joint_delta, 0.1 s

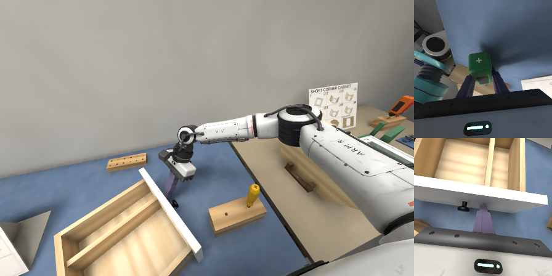R joints 85 18 -105 78 -62 58 112, 452 38 64, -22 45 -86, 90 43 0, 0. L joints 31 91 -79 74 -24 80 -100, 251 447 41, -1 -81 -58, 78 36 -51, 42. Torso joints 387. Base. Camera 151 -25 566, 73 -23 -64, -30 -95 0

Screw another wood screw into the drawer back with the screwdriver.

R495497504502506496497501 L501499502516505491498490 B500500500
